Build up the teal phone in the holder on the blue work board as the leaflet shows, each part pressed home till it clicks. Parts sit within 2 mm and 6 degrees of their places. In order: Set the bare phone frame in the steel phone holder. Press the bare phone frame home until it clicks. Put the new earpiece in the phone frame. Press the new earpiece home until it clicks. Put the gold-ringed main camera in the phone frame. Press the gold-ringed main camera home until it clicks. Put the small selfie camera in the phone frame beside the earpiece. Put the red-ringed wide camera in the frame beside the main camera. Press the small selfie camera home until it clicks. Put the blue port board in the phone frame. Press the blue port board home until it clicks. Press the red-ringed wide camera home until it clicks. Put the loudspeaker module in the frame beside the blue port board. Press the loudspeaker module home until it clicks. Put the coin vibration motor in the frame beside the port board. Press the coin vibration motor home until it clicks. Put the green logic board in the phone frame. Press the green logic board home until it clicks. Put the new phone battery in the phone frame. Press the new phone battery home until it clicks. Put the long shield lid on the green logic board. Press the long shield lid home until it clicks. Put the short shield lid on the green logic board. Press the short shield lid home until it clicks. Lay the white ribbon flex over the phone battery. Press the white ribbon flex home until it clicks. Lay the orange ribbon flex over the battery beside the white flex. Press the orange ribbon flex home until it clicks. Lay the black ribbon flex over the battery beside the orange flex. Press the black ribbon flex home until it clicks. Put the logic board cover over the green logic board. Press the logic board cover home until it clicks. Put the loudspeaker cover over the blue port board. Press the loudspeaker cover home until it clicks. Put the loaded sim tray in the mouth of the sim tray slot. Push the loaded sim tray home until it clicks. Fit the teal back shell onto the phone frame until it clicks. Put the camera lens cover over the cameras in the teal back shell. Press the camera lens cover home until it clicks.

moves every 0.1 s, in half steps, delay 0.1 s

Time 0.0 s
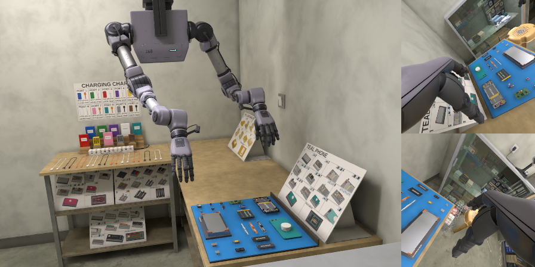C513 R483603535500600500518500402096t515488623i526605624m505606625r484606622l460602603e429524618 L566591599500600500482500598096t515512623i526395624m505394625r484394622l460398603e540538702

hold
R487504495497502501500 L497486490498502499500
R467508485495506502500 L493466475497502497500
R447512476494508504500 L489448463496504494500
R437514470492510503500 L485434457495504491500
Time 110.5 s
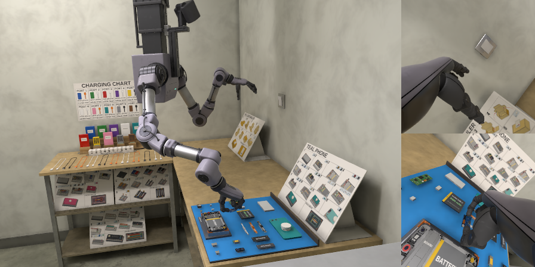C513 R523650541500600504598499519014t515526608i523565610m505544566r488542558l473539553e439573577 L571556761538591518408535517096t515512623i526395624m505394625r484394622l460398603e494591765

R449514434502530501500
R458520449502522501500
R472520463502514501500
R485518479
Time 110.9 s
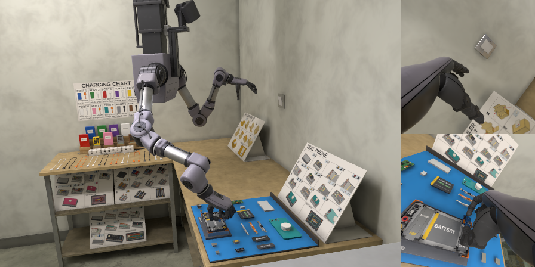C513 R513653528500600507600500499014t515526608i523565610m505544566r488542558l473539553e437570575 L571556762538591518408535517096t515512623i526395624m505394625r484394622l460398603e494591765

R491514490500502500500
R497510497
R499506497
hold
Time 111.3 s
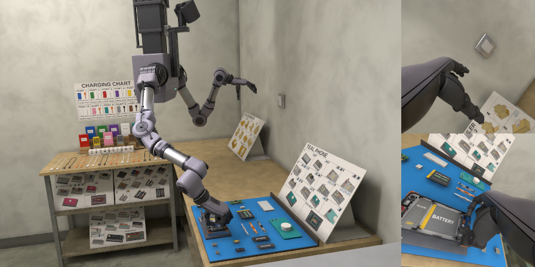C513 R512656526501600507600500497014t515526608i523565610m505544566r488542558l473539553e440571575 L571556762538591518408535517096t515512623i526395624m505394625r484394622l460398603e494591765

R500502500
hold
hold
hold
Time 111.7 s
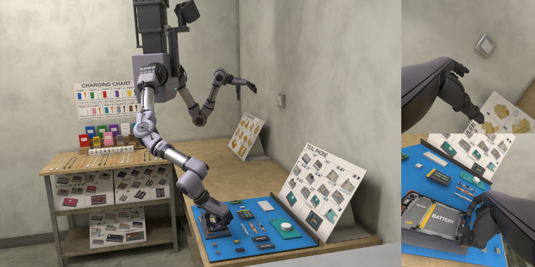C513 R512656526500600507600500497014t515526608i523565610m505544566r488542558l473539553e440571575 L571556762538591518408535517096t515512623i526395624m505394625r484394622l460398603e494591765

R497504501500498500500
R499510502500494500500
R499510502
R502508501500498500500
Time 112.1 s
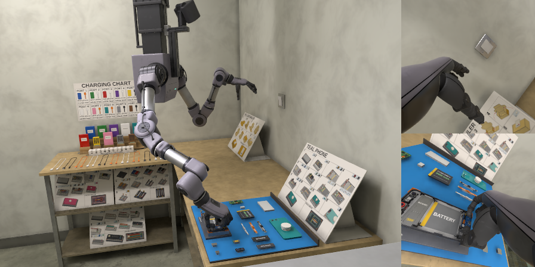C513 R512657526500600507600500500014t515526608i523565610m505544566r488542558l473539553e442571576 L571556762538591518408535517096t515512623i526395624m505394625r484394622l460398603e494591765

hold
R499504502
Rt500501500i500499500
Rt500499500i500501500
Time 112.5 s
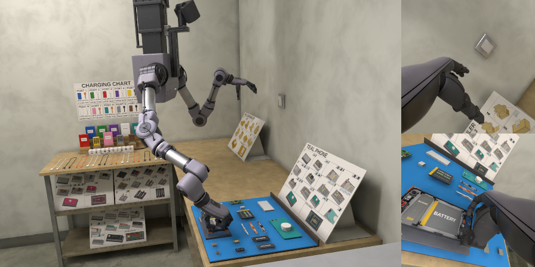C513 R511658526500600507600500500014t515526608i523565610m505544566r488542558l473539553e442572576 L571556761538591518408535517096t515512623i526395624m505394625r484394622l460398603e494591765

hold
Rt500498500i500502500
Rt500498500
Rt500497500i500504500
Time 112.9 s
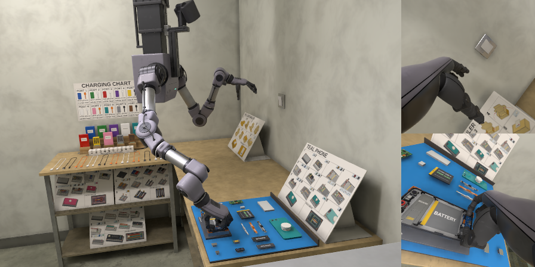C513 R511658527500600507600500500016t515524608i523566609m505544566r488542558l473539553e442572576 L571556762538591518408535517096t515512623i526395624m505394625r484394622l460398603e494591765

Rt500498500i500505501
Rt500499500
hold
Ri500502501
R502494501m500500501r500500501l500500501
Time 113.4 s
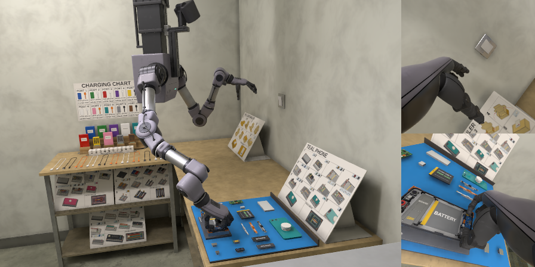C513 R511658527500600507600500500020t515522608i523570610m505544566r488542558l473539553e442572576 L571556762538591518408535517096t515512623i526395624m505394625r484394622l460398603e494591765

R501488498497500501500t500502500i500499500m500499509r500498508l500499506
R497486490493502501500t500505500i499495499
R497488486489504500500
R500490489490504498500i499495500
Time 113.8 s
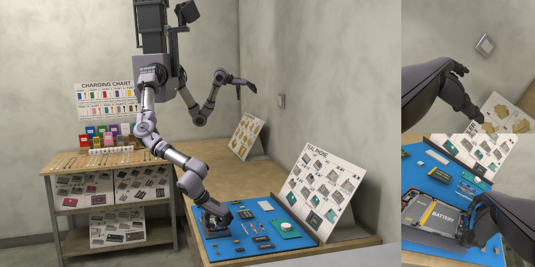C513 R511656525500600503600500499014t515526608i523566609m505543574r489540566l473538559e439571575 L571556762538591518408535517096t515512623i526395624m505394625r484394622l460398603e494591765

R500496494494502500500i499495500
Rt500501500
Rt500502500i499495500
Rt500503500i499495500
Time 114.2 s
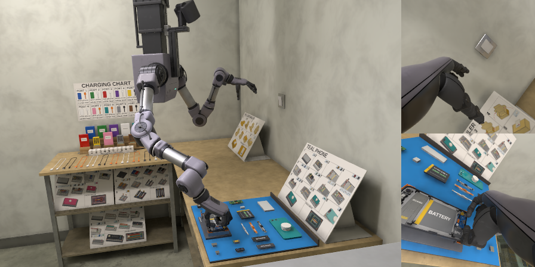C513 R511655524500600500600500498009t515528608i522561609m505543574r489540566l473538559e437571575 L571556762538591518408535517096t515512623i526395624m505394625r484394622l460398603e494591765

Rt500504500i499495500
Rt500504500i499495500
Rt500504500i499495500
Rt500504500i499495500
